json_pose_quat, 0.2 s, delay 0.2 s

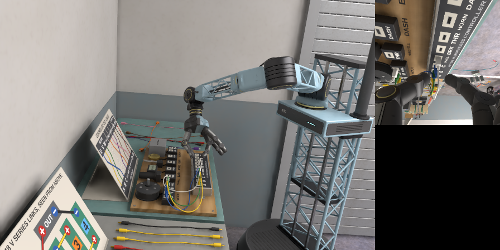R 686 17 961, 12 56 -82, -96 27 4, 26, tips 0 -26 176, 30 118 162, 0 24 178, -30 119 162. Base. Camera 1379 1370 1612, -40 -86 -32, -91 39 8
{"arm": {"position": [0.686, 0.017, 0.961], "rotation": [0.229, -0.572, 0.763, 0.197], "gripper": 0.026, "thumb": [0.000, -0.026, 0.176], "index": [0.030, 0.118, 0.162], "middle": [0.000, 0.024, 0.178], "ring": [-0.030, 0.119, 0.162]}, "base": [0.000, 0.000, 0.000]}

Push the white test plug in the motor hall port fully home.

{"arm": {"position": [0.748, 0.029, 1.020], "rotation": [0.232, -0.559, 0.775, 0.182], "gripper": 0.025, "thumb": [0.000, -0.025, 0.176], "index": [0.030, 0.125, 0.157], "middle": [0.000, 0.023, 0.178], "ring": [-0.030, 0.125, 0.157]}}
